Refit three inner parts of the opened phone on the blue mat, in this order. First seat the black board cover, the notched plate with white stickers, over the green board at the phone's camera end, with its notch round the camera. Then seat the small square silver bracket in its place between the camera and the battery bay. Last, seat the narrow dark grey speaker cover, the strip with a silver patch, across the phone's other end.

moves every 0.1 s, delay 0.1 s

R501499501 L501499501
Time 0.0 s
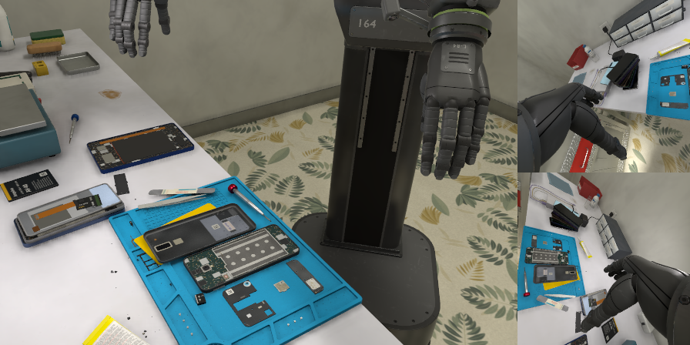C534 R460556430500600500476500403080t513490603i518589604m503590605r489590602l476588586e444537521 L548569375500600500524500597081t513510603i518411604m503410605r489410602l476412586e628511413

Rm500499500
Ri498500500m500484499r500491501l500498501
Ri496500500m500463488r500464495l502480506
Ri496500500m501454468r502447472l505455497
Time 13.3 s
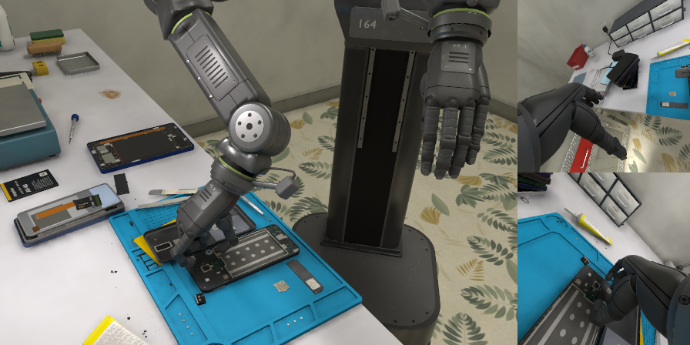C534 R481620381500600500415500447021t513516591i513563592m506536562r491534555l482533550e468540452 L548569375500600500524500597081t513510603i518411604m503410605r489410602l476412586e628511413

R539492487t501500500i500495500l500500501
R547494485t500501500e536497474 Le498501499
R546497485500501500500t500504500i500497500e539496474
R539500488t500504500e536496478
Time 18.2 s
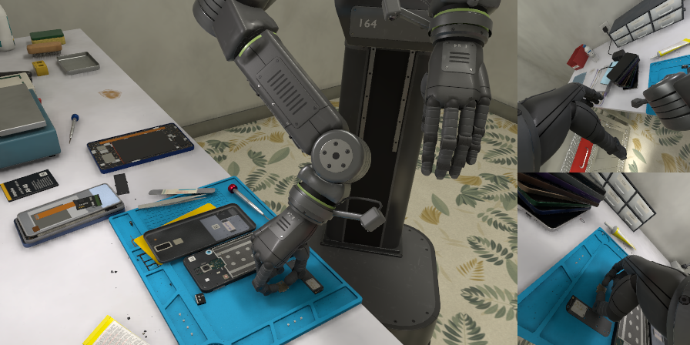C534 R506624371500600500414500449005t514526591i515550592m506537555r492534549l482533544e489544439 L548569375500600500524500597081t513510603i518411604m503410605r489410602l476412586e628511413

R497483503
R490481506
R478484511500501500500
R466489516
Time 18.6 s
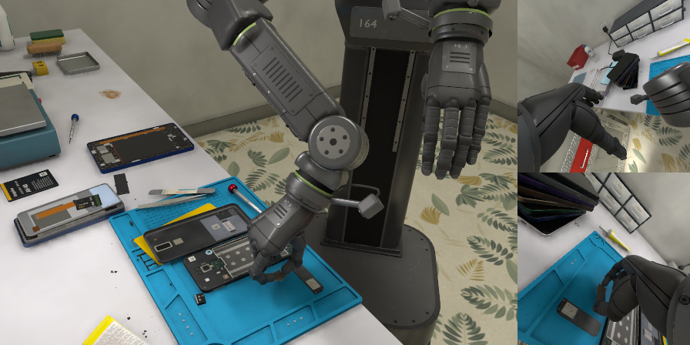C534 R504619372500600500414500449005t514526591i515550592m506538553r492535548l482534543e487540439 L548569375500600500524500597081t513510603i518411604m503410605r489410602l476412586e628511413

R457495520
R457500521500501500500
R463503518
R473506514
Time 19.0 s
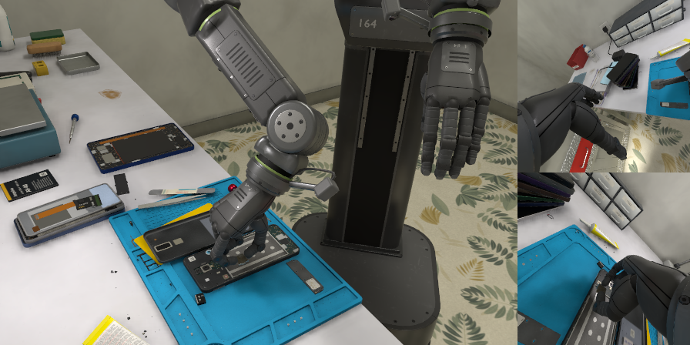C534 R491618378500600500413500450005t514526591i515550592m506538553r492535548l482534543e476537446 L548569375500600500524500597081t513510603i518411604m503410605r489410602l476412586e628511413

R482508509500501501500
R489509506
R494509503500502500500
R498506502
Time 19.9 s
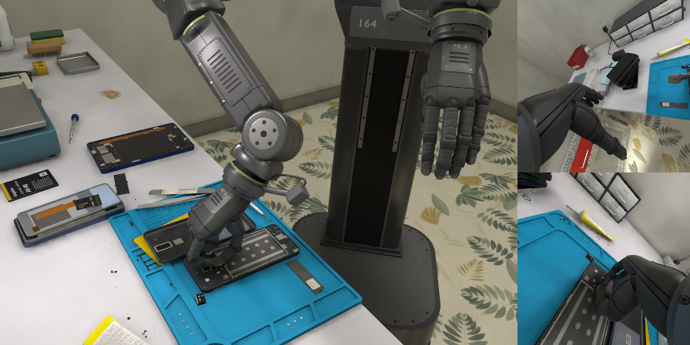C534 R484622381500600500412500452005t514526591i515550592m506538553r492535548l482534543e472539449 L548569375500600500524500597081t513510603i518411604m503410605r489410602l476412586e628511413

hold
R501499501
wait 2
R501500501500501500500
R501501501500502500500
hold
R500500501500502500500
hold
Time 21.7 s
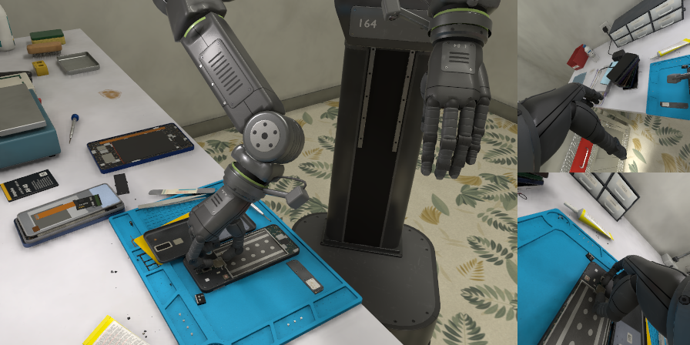C534 R484622381500600500411500455008t514524591i516552592m506538553r492535548l482534543e472539449 L548569375500600500524500597081t513510603i518411604m503410605r489410602l476412586e628511413

hold
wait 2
R502496500
R504493500t500497500i500504500l500499501
R509490499500499500500t500495500i500505500m500500504r500500502l500500501
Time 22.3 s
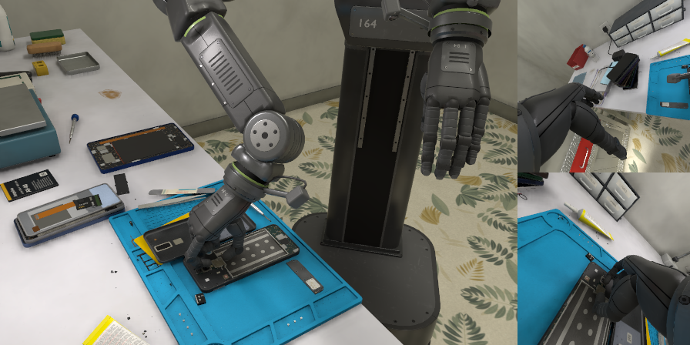C534 R484622381500600500411500455009t514524591i515555592m506537555r492535550l482534545e472539449 L548569375500600500524500597081t513510603i518411604m503410605r489410602l476412586e628511413

R515489499500498500500t500496500i500503500m500500505l500500501
R524489498m500500505l500500501
R533490497500498500500m500500504r500500502l500500501
R544493496500498500500l500500501e525498483
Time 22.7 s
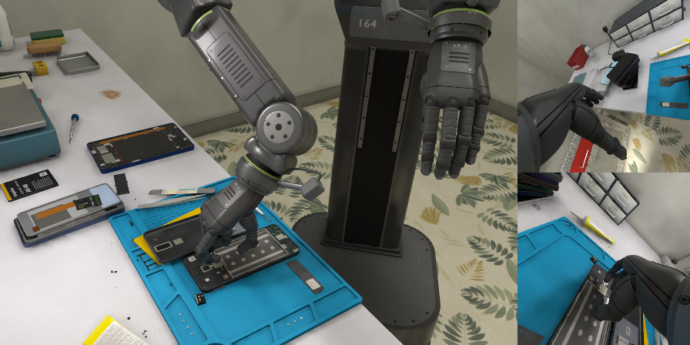C534 R490619380500600500412500453015t514520591i515559592m506537560r492534552l481534546e474538448 L548569375500600500524500597081t513510603i518411604m503410605r489410602l476412586e628511413

R553495494500497500500r500500502l501500501e535493479
R552497495r500500502l501500501e536494480
R544500496500498500500l500500501e533497483
R533502497500498500500l500500501e523503489
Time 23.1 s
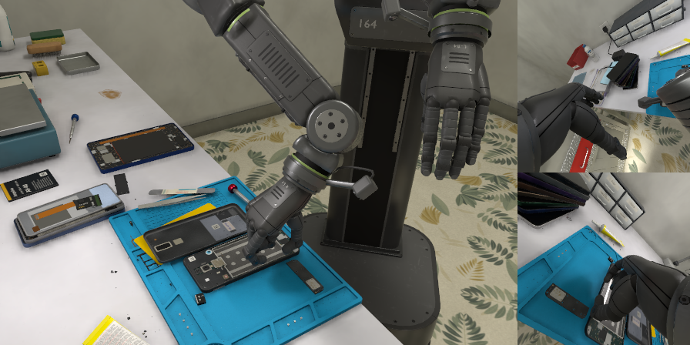C534 R506617378500600500413500451015t514520591i515559592m506537562r492534554l482534547e483536442 L548569374500600500524500597081t513510603i518411604m503410605r489410602l476412586e628511413

R523504498500498500500r500499501l500500501e517506492
R513503499l500500501e511504495 L500500501
R506502500l500500501e505503498
Rl501499502
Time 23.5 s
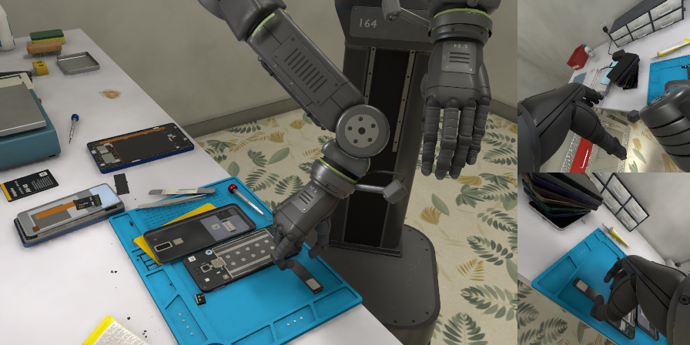C534 R514618377499600500414500449015t514520591i515559592m506537562r492533555l482534548e490536438 L548569374500600500524500597081t513510603i518411604m503410605r489410602l476412586e628511413

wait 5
R499499501
hold
hold
hold
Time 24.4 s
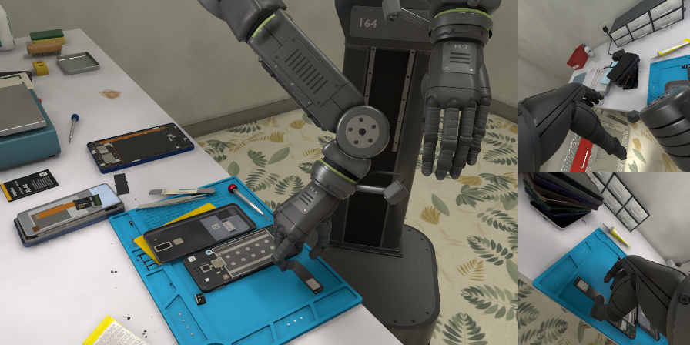C534 R514619377499600500414500449015t514520591i515559592m506537562r492533555l482533550e490537438 L548569374500600500524500597081t513510603i518411604m503410605r489410602l476412586e628511413

R501505501
R503511501
R503514501500499500500
R502512501
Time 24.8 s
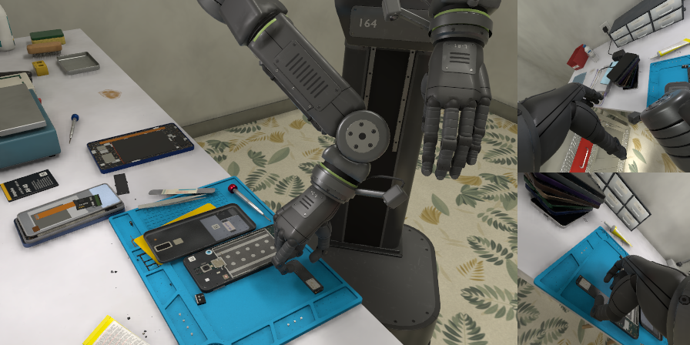C534 R514621377499600500414500449015t514520591i515559592m506537562r492533555l482533550e491538438 L548569374500600500524500597081t513510603i518411604m503410605r489410602l476412586e628511413

R501509501
R501506501
R501503501
R500501501
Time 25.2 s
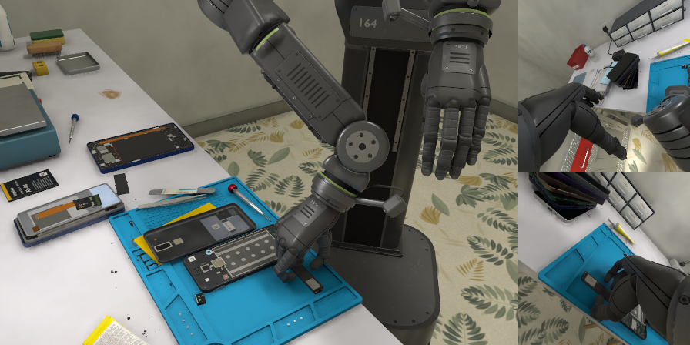C534 R515624377499600500414500448015t514520591i515559592m506537562r492533555l482533550e492540437 L548569374500600500524500597081t513510603i518411604m503410605r489410602l476412586e628511413

Ri499500500
Rt500503500i500497500
Rt500505500i500495500
hold
Ri500495501
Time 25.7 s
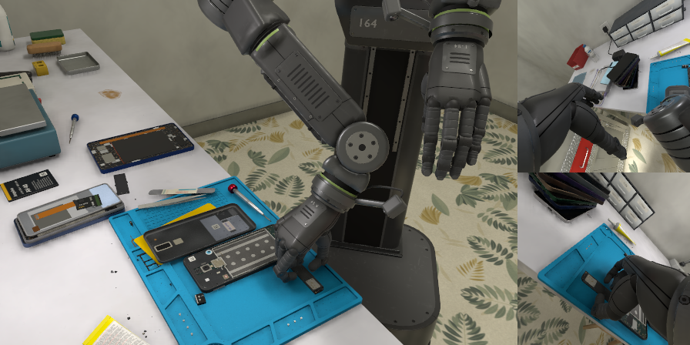C534 R515624377499600500414500448010t514523591i514556591m506537562r492533555l482533550e492540437 L548569374500600500524500597081t513510603i518411604m503410605r489410602l476412586e628511413

Ri500495501
Rt500502500
Rt500502500i500497500
Rt500500499i500499500
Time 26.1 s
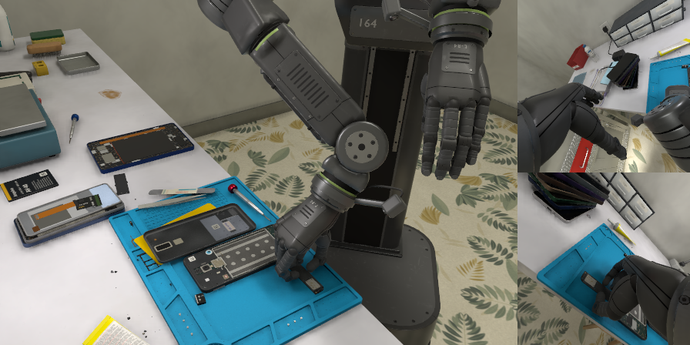C534 R514624377499600500414500448006t514525591i515552592m506537562r492533555l482533550e492540437 L548569374500600500524500597081t513510603i518411604m503410605r489410602l476412586e628511413

Rt501501498i501496498l500500499
Rt501504498i501493497m500500497r500500498l500500498
Rt501507497i502492496
Rr500500497l501500498
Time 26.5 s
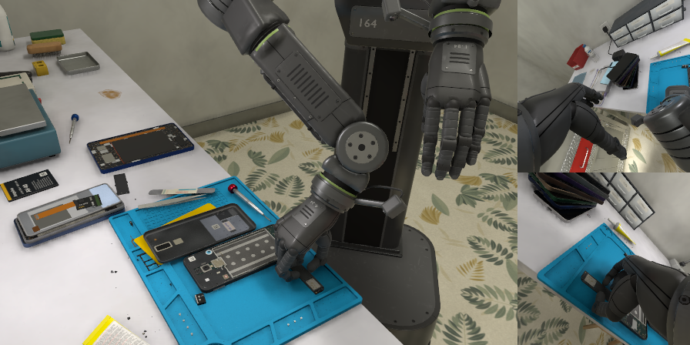C534 R514624377499600500414500448007t515525590i515552591m506537560r492533554l482533549e492540437 L548569374500600500524500597081t513510603i518411604m503410605r489410602l476412586e628511413

Ri501492497m500500497l501500498
Rr500500498
Rm500500497r500500498l500500498
hold
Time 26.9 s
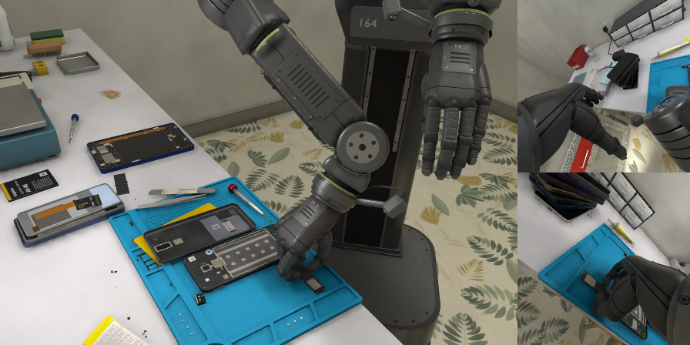C534 R515624377499600500414500448007t515525590i515552592m506537557r492533551l483533546e492540437 L548569374500600500524500597081t513510603i518411604m503410605r489410602l476412586e628511413

Rm500500497r500500498l500500498
R500498501
R500493501
R499487503m500501499r500501498l500501499
R498481506
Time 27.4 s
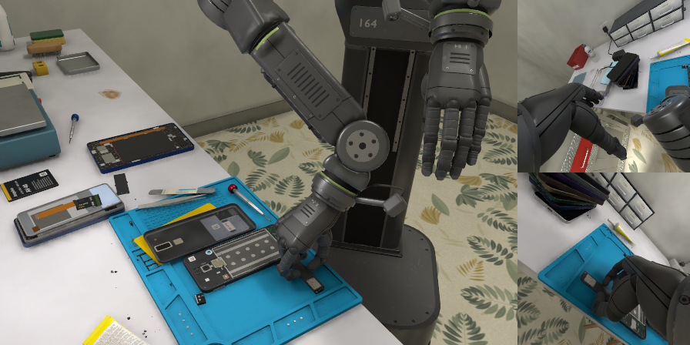C534 R515623377499600500414500448007t515525590i515551592m506537554r492533549l482533544e492540438 L548569374500600500524500597081t513510603i518411604m503410605r489410602l476412586e628511413

R494481517499501500500e493476504
R488484530e485472509
R484492539500501500500t500508497m500500499r499501499l500501499
R484499540501501500500
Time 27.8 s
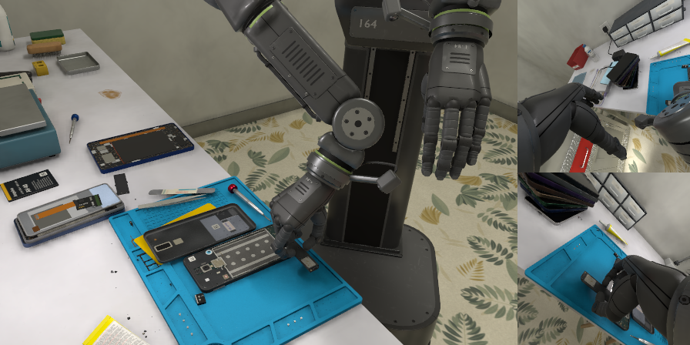C534 R512618383499600499414499449007t515525590i515551592m506538553r492534548l482534544e488533439 L548569374500600500524500597081t513510603i518411604m503410605r489410602l476412586e628511413

R486505533501502500500
R490508524
R494510515
R497510509501501500500r500501500
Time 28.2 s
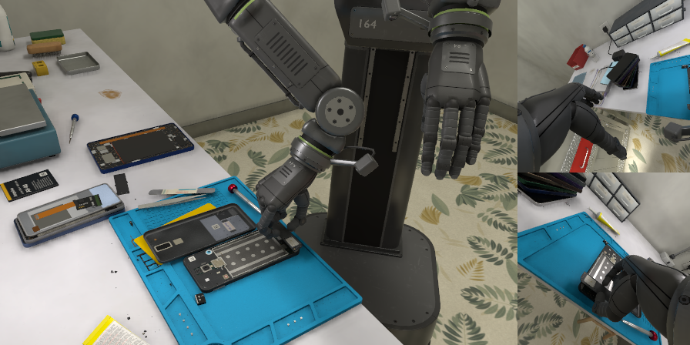C534 R508619394500600500413499450007t515525591i515551592m506538552r491535547l482535543e482530443 L548569374500600500524500597081t513510603i518411604m503410605r489410602l476412586e628511413

R499508504
R500504502500501500500
hold
hold
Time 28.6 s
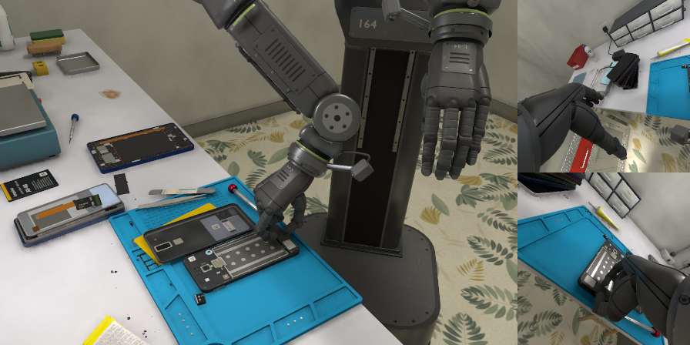C534 R507622395500600500413500451007t515525591i515551592m506538552r491535547l482535543e481531443 L548569374500600500524500597081t513510603i518411604m503410605r489410602l476412586e628511413

hold
R500501501500501500500
R499502501
hold
hold
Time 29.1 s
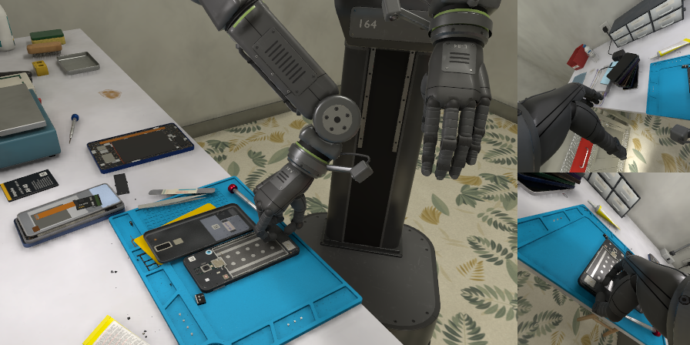C534 R507622395500600500412500452007t515525591i515551592m506538552r491535547l482535543e481532443 L548569374500600500524500597081t513510603i518411604m503410605r489410602l476412586e628511413

hold
R501498502
hold
hold
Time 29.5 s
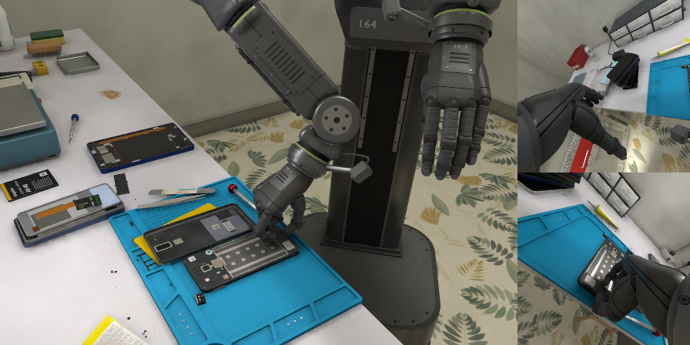C534 R507622395500600500412500452007t515525591i515551592m506538552r491535547l482535543e481532443 L548569374500600500524500597081t513510603i518411604m503410605r489410602l476412586e628511413

hold
R500500501
hold
hold
R500499501
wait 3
R500500501
hold
hold
Rt500504498i501496498
Rt501500500i500499500
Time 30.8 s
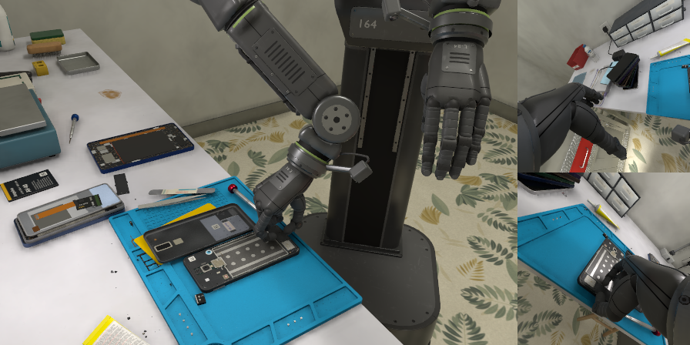C534 R507622396500600500412500452007t515525591i515551592m506538552r491535547l482535543e481532443 L548569374500600500524500597081t513510603i518411604m503410605r489410602l476412586e628511413

Rt500499500i500501500
Rt500498500i500502500
Rt499497500i499504500m500500501
Rt500499500m500499504r500498502l500498502
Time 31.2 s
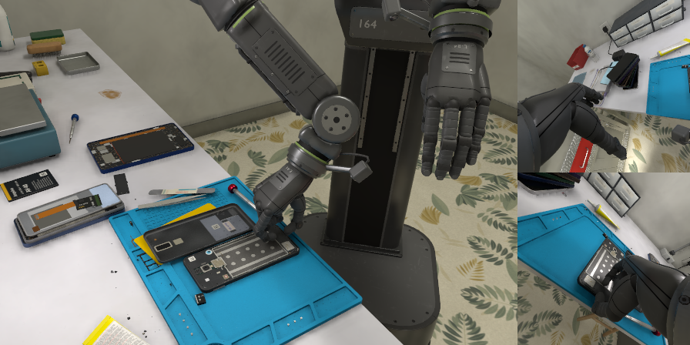C534 R507622396500600500412500452008t515524591i515552592m506538552r491535547l482535543e481532443 L548569374500600500524500597081t513510603i518411604m503410605r489410602l476412586e628511413

Rm500498506r500499505l500498504
Rm500499506r500499504
Rm500500505
Rm499501504r500500502l501500501
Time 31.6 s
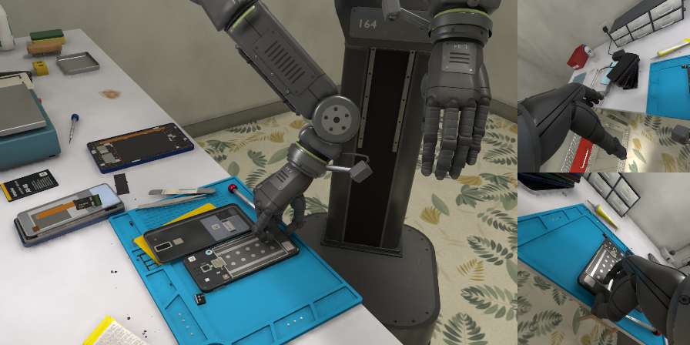C534 R507622396500600500412500452010t515523591i514555592m506536558r492534551l482533546e481532443 L548569374500600500524500597081t513510603i518411604m503410605r489410602l476412586e628511413

Rl501500501
Rr500500502l500500501
Ri500500499m500500501r500500502l500500501
Rl500500501
R500498501r500500502l500500501
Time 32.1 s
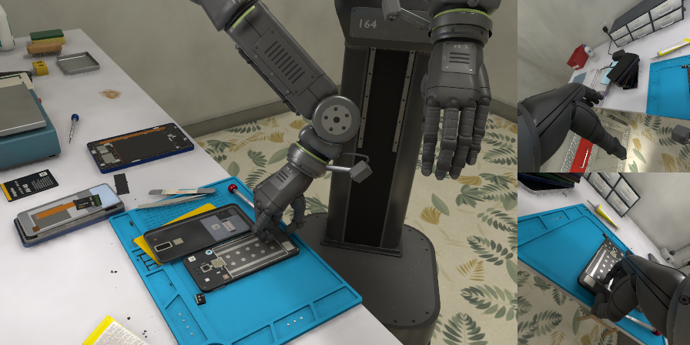C534 R507622396500600500412500452011t515523591i514556592m505536562r492534554l482533548e481532443 L548569374500600500524500597081t513510603i518411604m503410605r489410602l476412586e628511413

R500495501r500500501l500500501
R499491501t499497500i499503500l501500501
R498486502t499492501i499508500
R496481502t499491500i499509500
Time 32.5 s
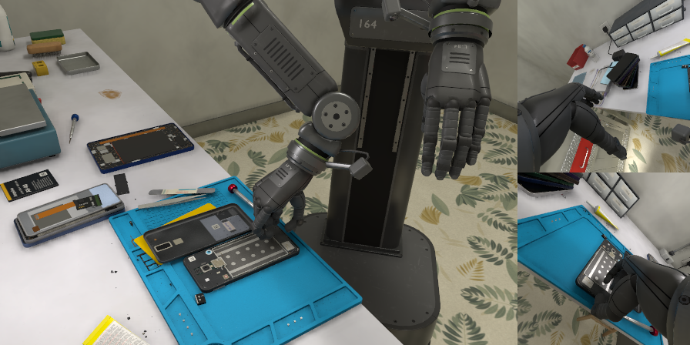C534 R507621396500600500412500452013t514521591i514558591m505536562r492534555l482533549e480531444 L548569374500600500524500597081t513510603i518411604m503410605r489410602l476412586e628511413

R491473503l500500501e492479509
R485468504e493469512
R478464506e489466517
R473464508
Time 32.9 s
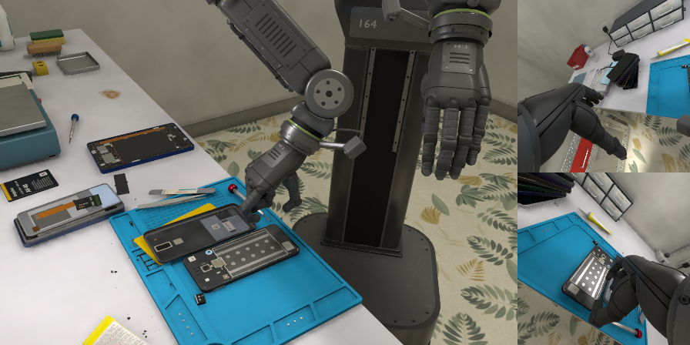C534 R503612396500600500412500452025t514513591i513565591m505537563r492534555l482533550e478524447 L548569374500600500524500597081t513510603i518411604m503410605r489410602l476412586e628511413

R474469508
R477477507
R486486504
hold
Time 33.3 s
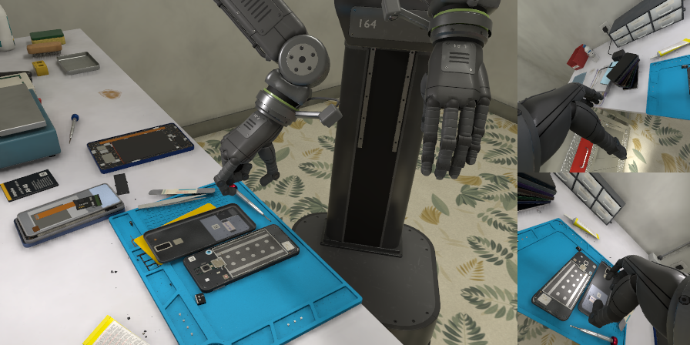C534 R494602399500600500412500452025t514513591i513565591m505537563r492534555l482533550e472516454 L548569375500600500524500597081t513510603i518411604m503410605r489410602l476412586e628511413

hold
hold
hold
hold
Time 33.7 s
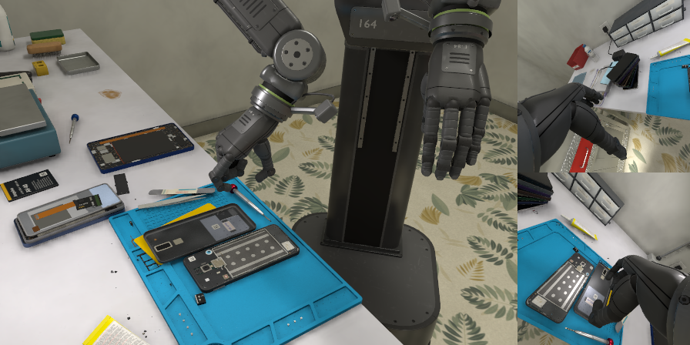C534 R494601399500600500412500452025t514513591i513565591m505537563r492534555l482533550e471515456 L548569374500600500524500597081t513510603i518411604m503410605r489410602l476412586e628511413

hold
hold
hold
hold
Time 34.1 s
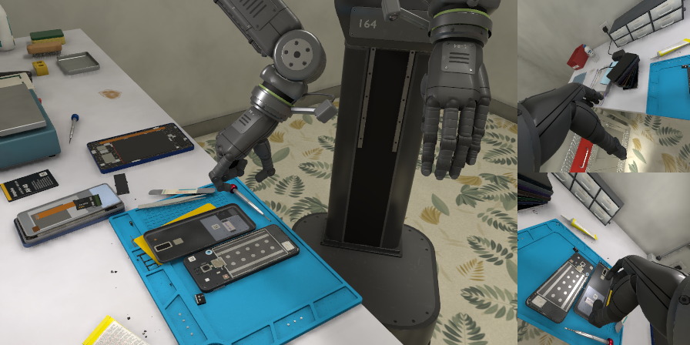C534 R494601399500600500412500452025t514513591i513565591m505537563r492534555l482533550e471515456 L548569374500600500524500597081t513510603i518411604m503410605r489410602l476412586e628511413

hold
hold
hold
hold
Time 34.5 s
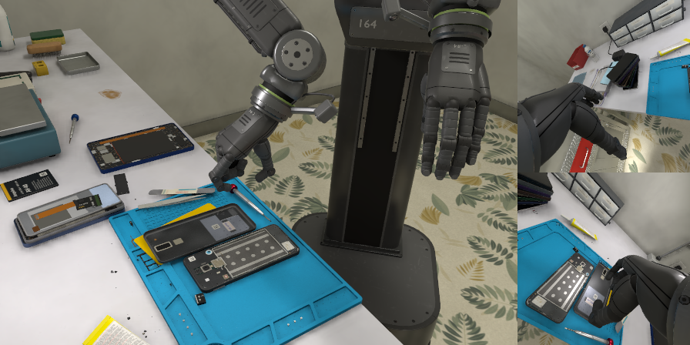C534 R494601399500600500412500452025t514513591i513565591m505537563r492534555l482533550e471515456 L548569374500600500524500597081t513510603i518411604m503410605r489410602l476412586e628511413

done
